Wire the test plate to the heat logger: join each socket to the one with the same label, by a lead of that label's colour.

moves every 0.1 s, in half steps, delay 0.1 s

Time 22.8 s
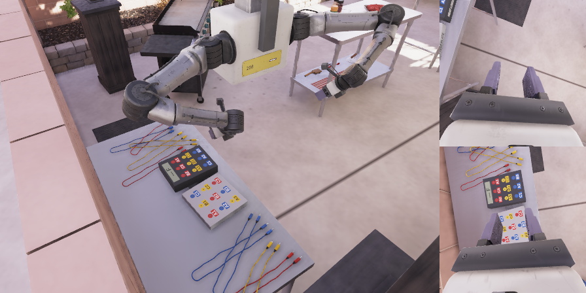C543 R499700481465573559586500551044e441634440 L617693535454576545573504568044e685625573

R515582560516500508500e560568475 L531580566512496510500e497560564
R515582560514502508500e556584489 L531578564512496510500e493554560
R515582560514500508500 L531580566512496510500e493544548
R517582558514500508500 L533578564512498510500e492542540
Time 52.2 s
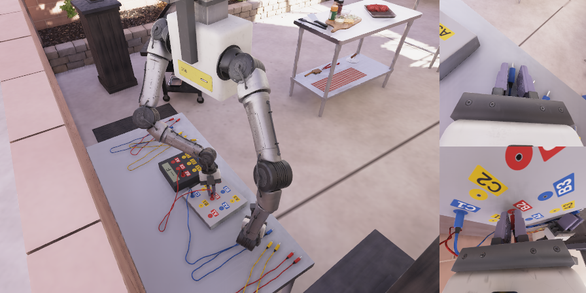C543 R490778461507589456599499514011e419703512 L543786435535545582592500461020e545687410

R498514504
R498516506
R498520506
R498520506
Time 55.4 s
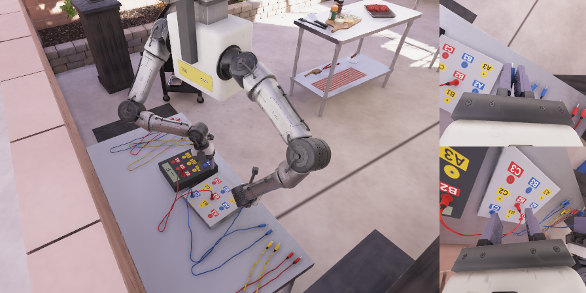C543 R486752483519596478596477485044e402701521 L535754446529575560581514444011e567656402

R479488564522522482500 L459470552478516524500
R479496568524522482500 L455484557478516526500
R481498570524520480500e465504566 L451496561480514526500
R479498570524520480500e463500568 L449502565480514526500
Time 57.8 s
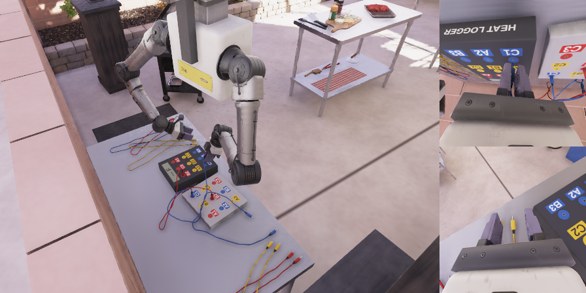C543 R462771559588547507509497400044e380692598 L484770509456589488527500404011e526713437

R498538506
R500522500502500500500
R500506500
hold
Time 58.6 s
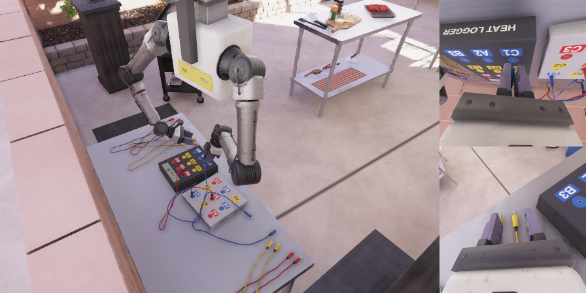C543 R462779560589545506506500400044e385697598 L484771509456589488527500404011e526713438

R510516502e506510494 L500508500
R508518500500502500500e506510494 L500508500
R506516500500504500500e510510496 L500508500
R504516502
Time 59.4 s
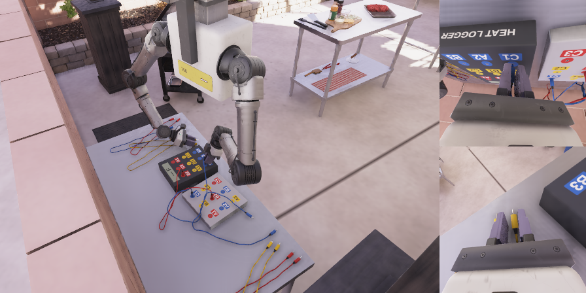C543 R464786560589545503504500400022e389701596 L484772509456589488527500404011e526713438

hold
R498502500498500502478 L500508500
L502514502
R498502500500500500500 L502518502
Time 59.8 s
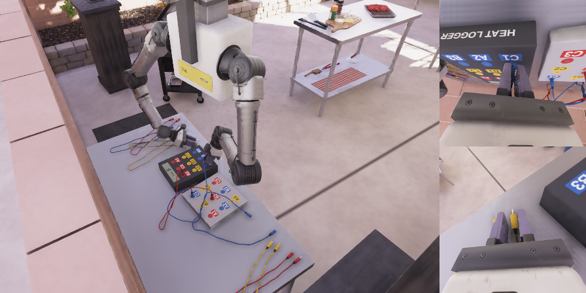C543 R464786561589545503504500400019e389701597 L484773509456589488527500404011e526713438

L504516502
L504520502e492502502
L506524502
L506522502
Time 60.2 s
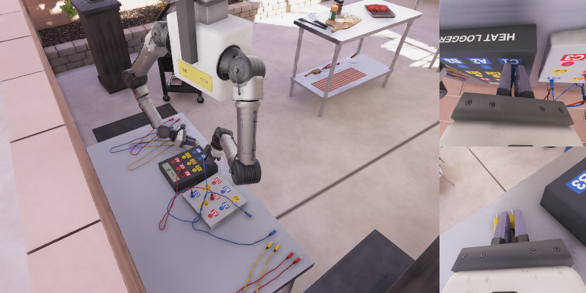C543 R464786561589545504504500400011e389701596 L484775509455588487527500404011e526713439

L506518502502502494500
L502510500
L498500500
L498498500
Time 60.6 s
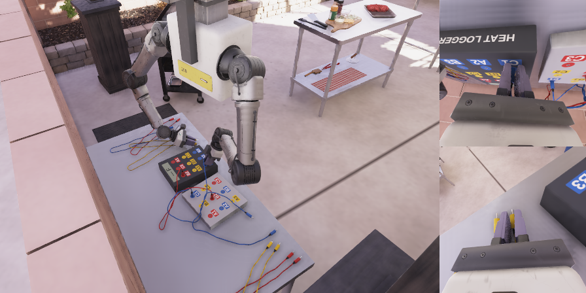C543 R464786561589545504504500400011e389701596 L484775509456589488526500404011e526713438

hold
hold
L498498500500500500515
hold
hold
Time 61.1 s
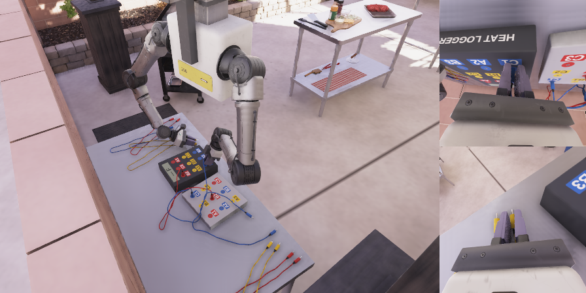C543 R464786561589545504504500400011e389701596 L484775509457589488526500404012e525713438

hold
hold
hold
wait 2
R500486496498500504500 L512482500
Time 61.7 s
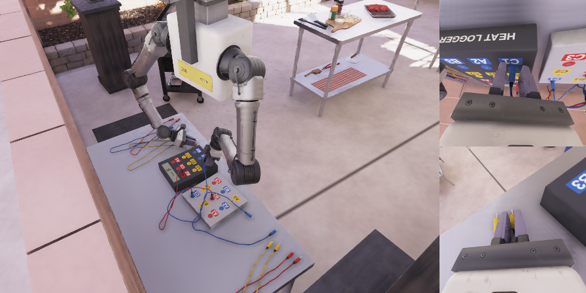C543 R464786561589545504504500400011e389701596 L483774509457589488526500404026e525713438

R500468496498498506500 L522460498502500496518
R500458496496494510500 L532444488504498490500e516484472
R500452492492492514500 L538434472506496484500e518474458
R502450488490490520500 L542434458510494476500e527464446
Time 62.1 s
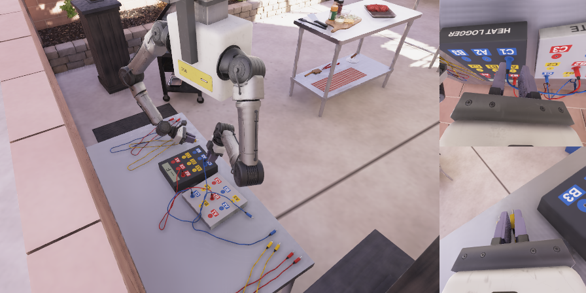C543 R464777559585552505508497400011e383695597 L490763506463593491528501404035e529710432

R502450488488488526500 L547438447514494470500e535452434
R502450484486488528500 L547448435516494468500e539438426
R502452484486488530500 L549462429516494468500e543426425
R502454484486486530500 L551478423514492468500e547418429
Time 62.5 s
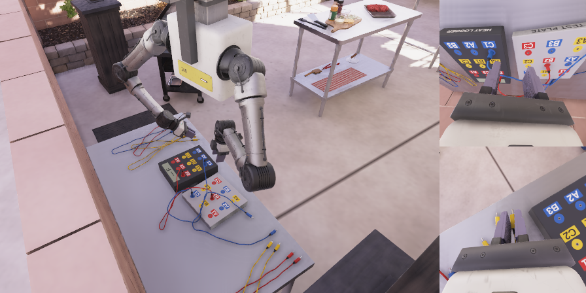C543 R464766556572569506518489402011e378690597 L501751493486599501533506406044e538697417

R500456484486486530500 L553490421514492466500
R500456482486486532500 L553494419516494466500
R500456482486486532500 L553496417516494468500
R500458478484486532500 L553498415516492466500e548410463
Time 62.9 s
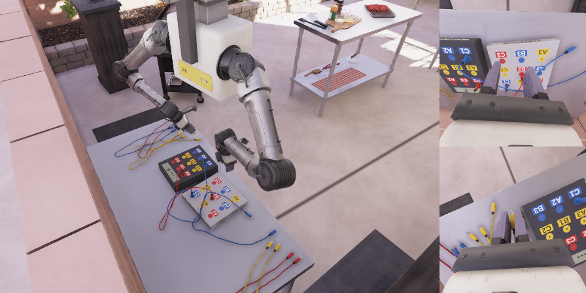C543 R464756553553585504532484407011e379691599 L512749475510599513540508408044e550677405

R498462476484486532500 L551498417516492466500e540418472
R498472472486488530500 L551496417514494466500e540428480
R500480466486486530500 L555496417514494466500e538438488
R500490458486486532500 L553496417516494466500e532450494
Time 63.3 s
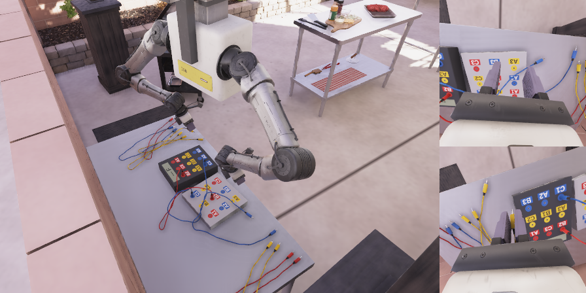C543 R464750547535594499543483412011e382694596 L522749458531592524546508411044e557664401

R499496452486486532500 L551496419516494466500e524462496
R497500450486486530500 L549506423516494466500e506480496
R497502450486486530500 L547518429516492466500
R497504448484486532500 L541538436514492466500
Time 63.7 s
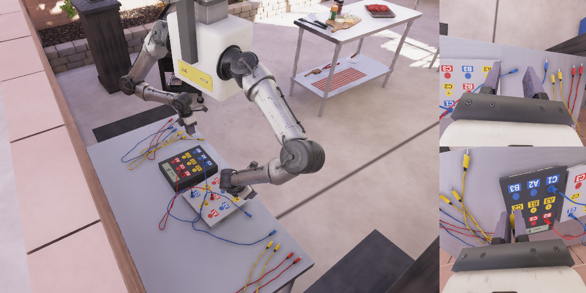C543 R464749535509599489558485420011e389705582 L535750439553575539553506415044e562655399

R497504448484486532500 L537556444514494468500
R495504450486486530500e525524438 L533568452516494468500
R497508448486488530500e523518436 L529574456514494468500
R497512450486488530500 L522574462510496474500
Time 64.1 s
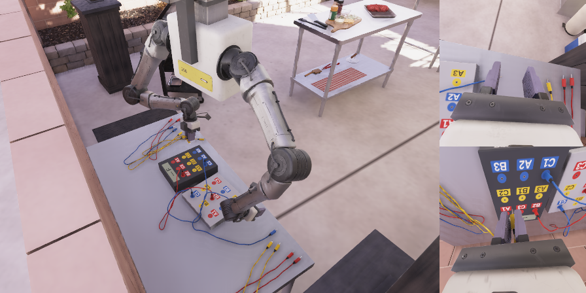C543 R463750524488597477569491428011e394710568 L542764427567555550559502419044e550667399

R497516454488488528500 L518570470508498480500
R496524462490488524500 L512560482504498488500
R498530470492492518500 L506544492502500496500
R500540480494494512500 L502524496500500498500
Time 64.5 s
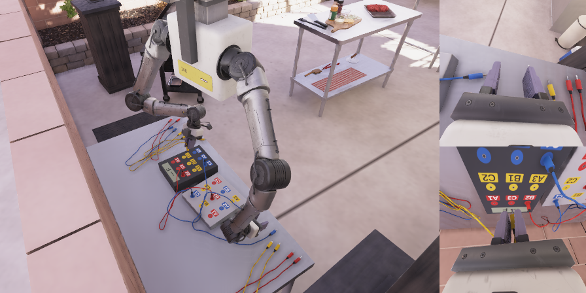C543 R462755515473591468575499434011e399713560 L545777423571545554560501420044e541680404

R500546488496496506500e506504490
R498548496e504502496
R498546500e504504502
R500538502500500500500e506504502
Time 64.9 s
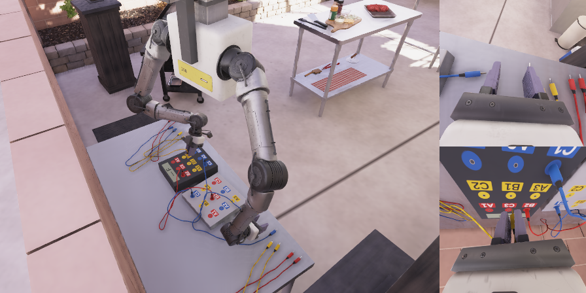C543 R462766513471589465576500435011e400714559 L545778423571545554560500420044e540681405

R502528500
R502514500
hold
hold
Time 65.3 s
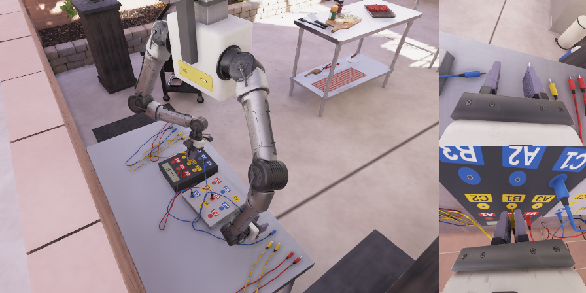C543 R462770513471589465576500435011e401714560 L545778423571545554560500420044e540681404

hold
R500504500
R500508500
R500510500
R500508500
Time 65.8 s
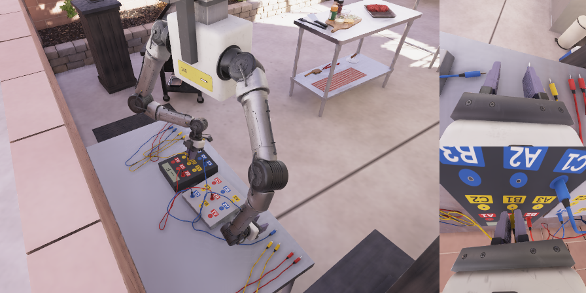C543 R462771514471589465576500435011e401714560 L545778423571545554560500420044e540681404

R500508500
R500508500
hold
hold
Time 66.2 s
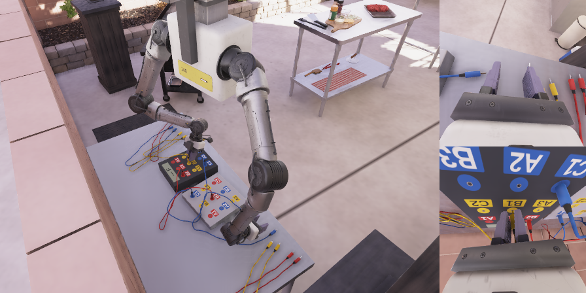C543 R462772513470589465576500435011e402714560 L545778423571545554560500420044e540681404

R500508502
R502514502
R502518502
R502518504
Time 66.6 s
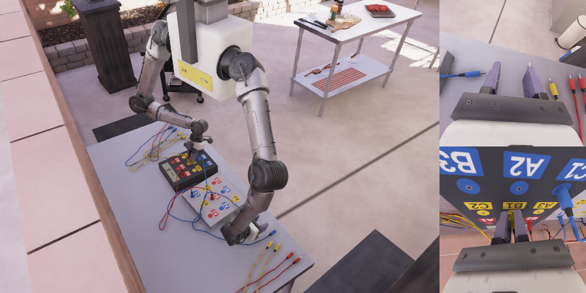C543 R462773514470589465576500435011e402715560 L545778423571545554560500420044e540681405

R504520504
R504524504 L502500500
R504524504
R504518504
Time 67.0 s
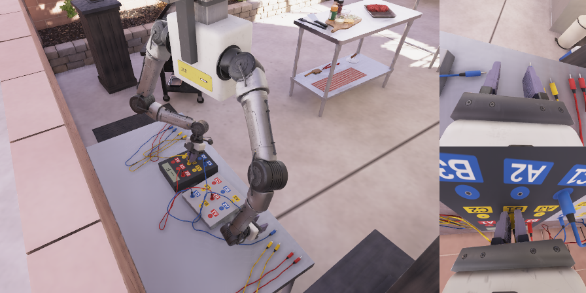C543 R462775514469588464576500435011e403715561 L545778423571545554560500420044e540681405

R502508502e492496494
R500500500
R498498498
hold
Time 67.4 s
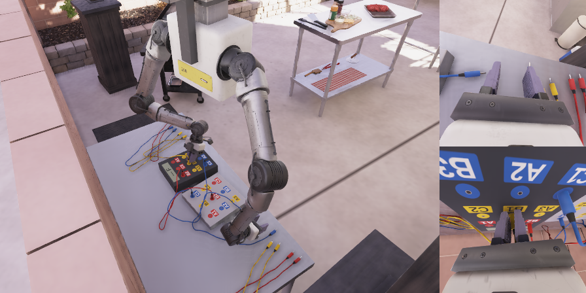C543 R462775514470589465576500435011e402715560 L545778423571545554560500420044e540681405

R500498500
hold
R500498500500500500515 L500498500
L500482500500502502500
L500464500500506502500e512466482
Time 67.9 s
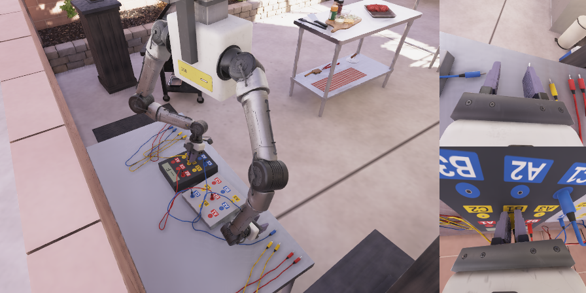C543 R462775513471589466576500435011e402715560 L545777423571545553560500420044e540680404

L498450502500512502500
L496442506500518504500
L496440506500524508500e538458488
L498442506500530508500
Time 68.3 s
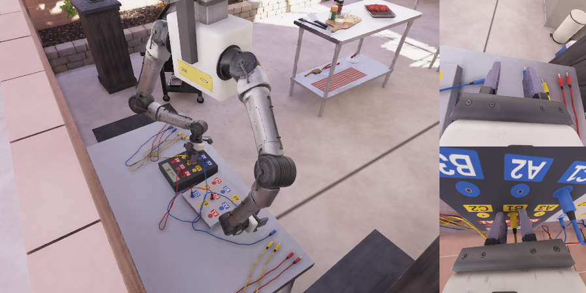C543 R462775513471589465576500435026e402714560 L544764424576549543548502412044e547669400

L496444508500534508500
R500498502 L492444508500534508500
R506482508500500498500 L492448510500534508500
R512462516502502496518 L492456516500534508500
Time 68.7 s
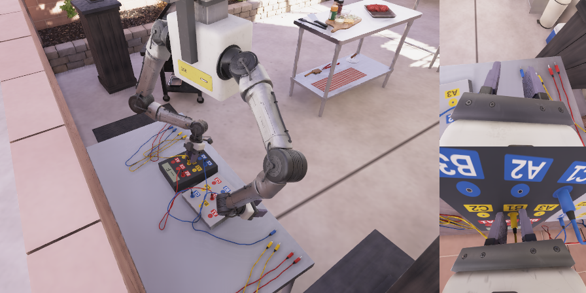C543 R463773514471589465576499435026e402714560 L543752426581554522524504403044e551661398

R514450526504504490500e492498514 L486468524500534508500
R514446534506508484500e488496520 L480480530500534510500
R512450536508512478500e484494530 L476500532500534510500
R512454538510514472500e482490538 L478516532500534508500
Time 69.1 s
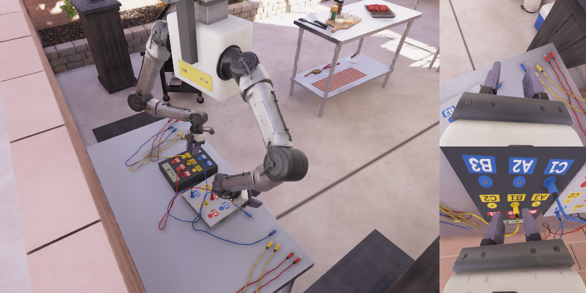C543 R466762521480594471572494431044e399713565 L539747432580560500497504400044e549662397

R510456540512516470500e480486542 L482534526502534508500
R508458540512516468500e479484544 L486544518502532508500e476546516
R510464540512516468500e477484548 L490552512500532510500
R507472544514516468500e477480550 L492556510500534510500
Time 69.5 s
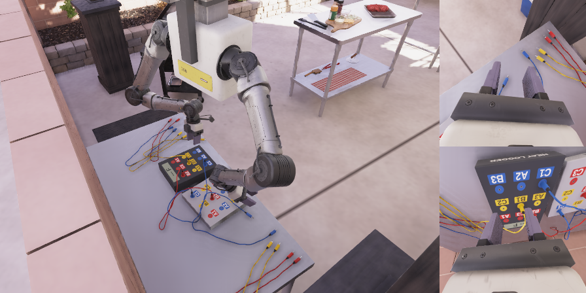C543 R467753529498598480562486423044e396711572 L536755436574565483475504403044e543669399

R505480546514516468500e475474556 L492558508500534510500e486548524
R505488550512516468500e473470560 L492558508500530508500e496548526
R507494554512516468500e473464564 L496556508498522506500e490542524
R505496554512516468500e473460564 L494552504498516506500e494536522
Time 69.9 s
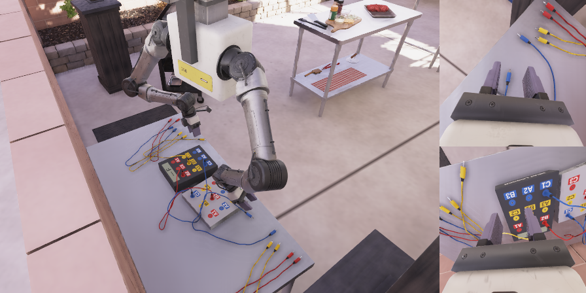C543 R469749541523597490546480413044e389704588 L534769438563569465451501413044e538681405

R503496552512516468500e473456562 L498542502500510504500e506530522
R505498552512516468500e473454558 L502532502e506522516
R503502550512516468500e475452554 L500518500
R503508548512516468500e477454546
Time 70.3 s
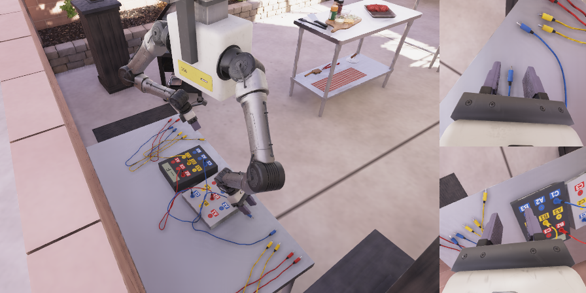C543 R470748551542590495531480407044e385696598 L534776438561570462447500415044e539686408

R504518542512516468500
R506530536512516468500
R504538530512516468500
R504542526512516468500
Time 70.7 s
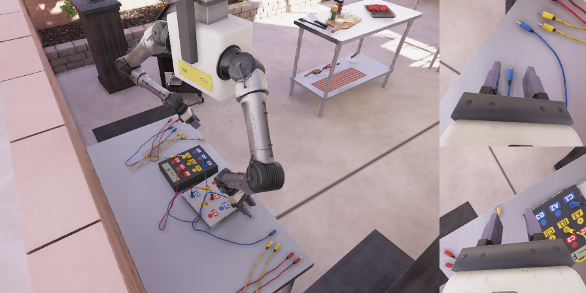C543 R471755561565576496513484402044e380687606 L534777438560570462447500415044e539686408

R504544526512516468500
R504542524512514468500
R502534518510512474500e473506438
R500526512506510482500e477506438
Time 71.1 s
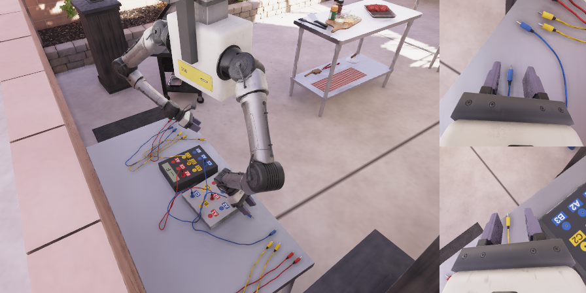C543 R472763566579562495500491400044e378687602 L534777438560570462447500415044e539686408

R500522512506508486500e490508462
R500524514508506486500e510512500
R502534514508508484500
R502544514506510482500 L502500500
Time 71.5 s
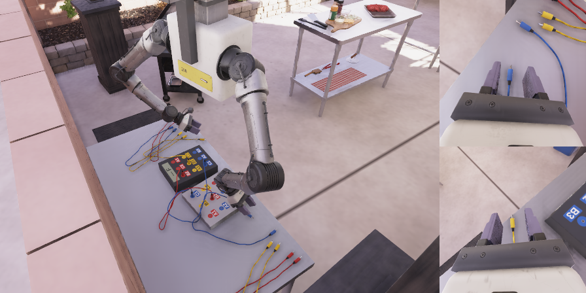C543 R472770569585552492492497400044e378690597 L534776438560570462447500415044e539686408

R502544512504508486500
R500538504502504492500
R500524498
R500508500
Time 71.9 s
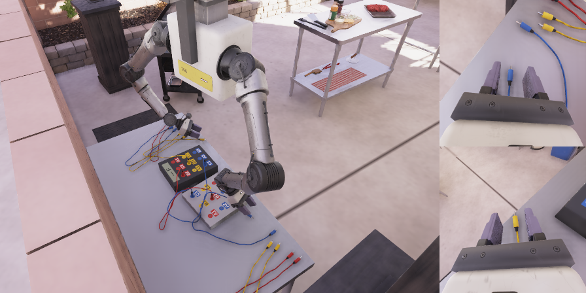C543 R472778570589545490489500401044e386695603 L534776438560570462447500415044e539686408

hold
hold
L500506498500500500480
L502514498500500498500
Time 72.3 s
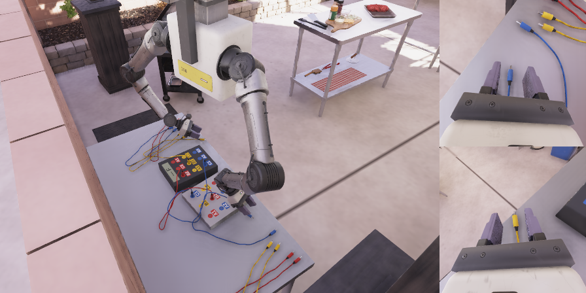C543 R472778570588545490489500401044e386695603 L534777438561570462447500415044e539686408

L502522500
L502524500498502498500
L500522500
L498520502
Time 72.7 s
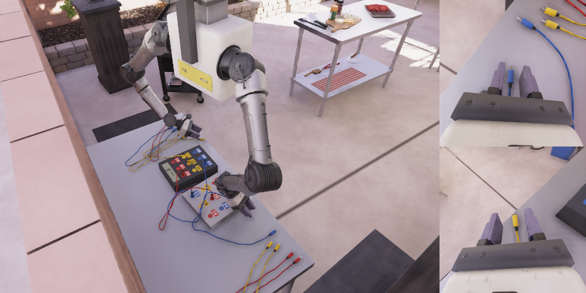C543 R472778570588546490489500401044e386695603 L534782438561569461447500415024e537690410

L496516502
L496514502
hold
hold
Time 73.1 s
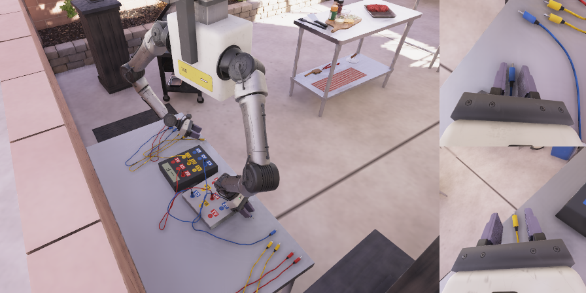C543 R472778570588546490489500401044e386695603 L534785438561569461447500415024e536691412

L500500500500500500476
hold
hold
hold
hold
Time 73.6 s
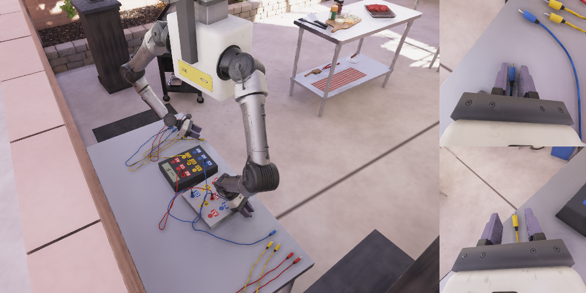C543 R472778570588546490489500401044e386695603 L534785438561569461447500415017e536691412

hold
hold
hold
L500484500500498502500
L498466500500496504500
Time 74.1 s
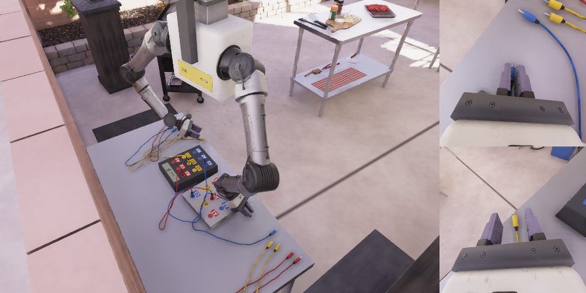C543 R472778570588546490489500401044e386695603 L534785438561569461447500415011e536691412

L498456500502494510500
L496452502502490516500
L494450502502486522500
L492452502502482526500
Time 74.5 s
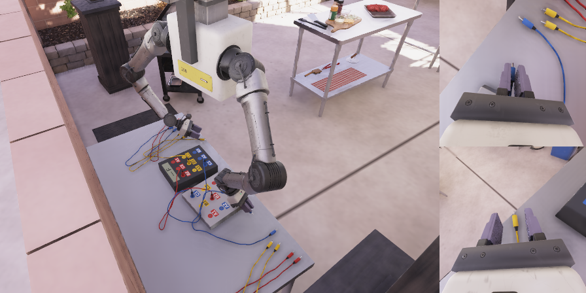C543 R472778570588545490489500401044e386695603 L533776439558574465451497413011e542685408

L492454504504480528500e548452483
L490456504504480532500e550450487
L490456504504480532500
L492456504504480532500
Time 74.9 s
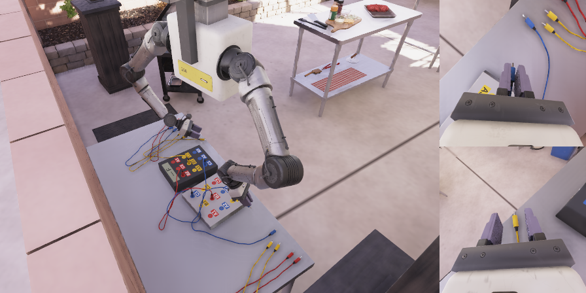C543 R472778570588546490489500401044e386695603 L531764439542587475468489406011e556671404

L490456504502480532500
L488458504502480532500
R500500500 L486462504504480532500
L482468506504480532500
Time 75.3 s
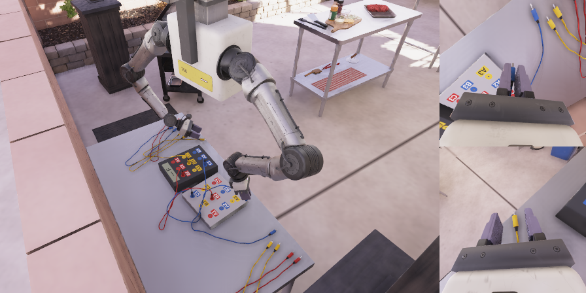C543 R472778570588545490489500401044e386695603 L528754440523596482486485402011e569661405

L474476508504480532500
L466484510504480532500
L458494510504480532500
L454502509504480532500
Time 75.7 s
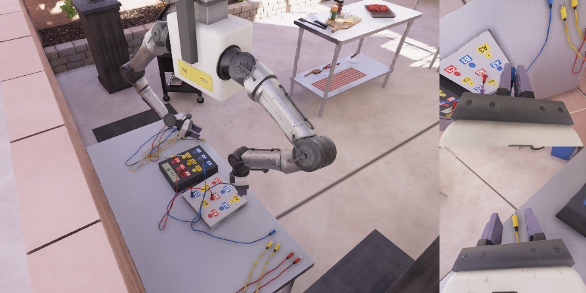C543 R472778570588545490489500401044e386695603 L522750442501599487505487401011e574657406

L452508509502482532500
L454514511502480532500
L456520511504480532500
L460526510504482530500
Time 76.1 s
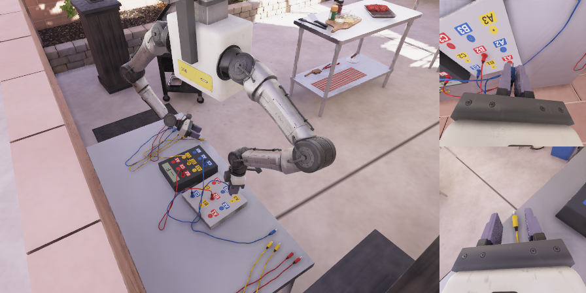C543 R472778570588546490489500401044e386695603 L513751444482597487521491403011e573660407

L468534508502486526500e486532506
L476542506502488520500
L484548504502492512500
L492552502502496508500
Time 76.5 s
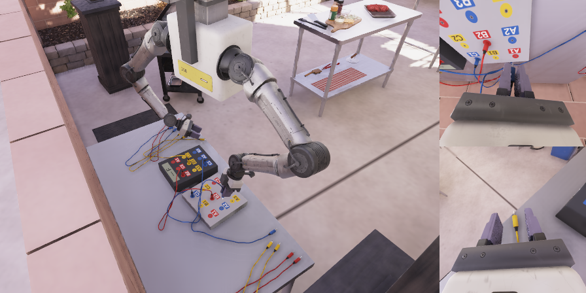C543 R472778570588546490489500401044e386695603 L505759446465592486533498406011e571668409

L496552500500498504500
L502548500
L500538500
L500528500
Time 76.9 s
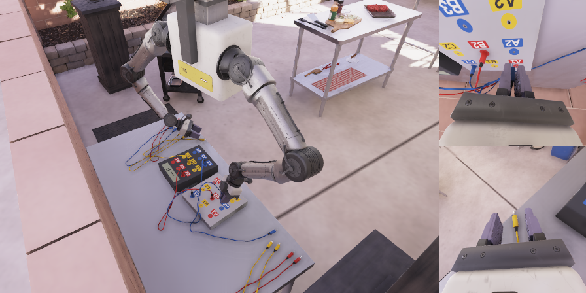C543 R472778570588546490489500401044e386695603 L504771446462591485535500406011e567676412

L500516500
hold
hold
hold
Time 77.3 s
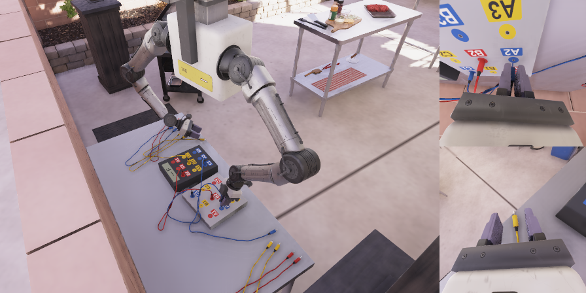C543 R472778570588546490489500401044e386695603 L504774446462591485535500406011e567677412

R502504500500500500478 L502502498
R506510500 L502506498502498500500
R510514498 L502508498
R510516498500498500500 L500508500
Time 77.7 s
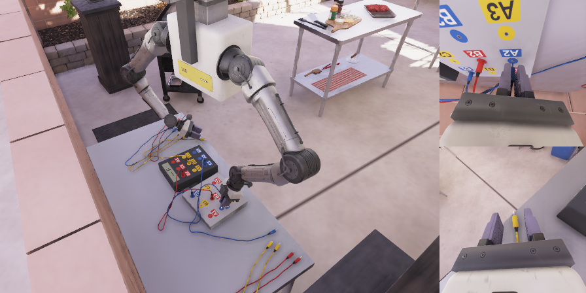C543 R473780570589545490489500401033e387696602 L504775446462591486536501407011e567678412

R508518498 L498508500e490502496
R508518498 L498508500
R504518500
R502516500
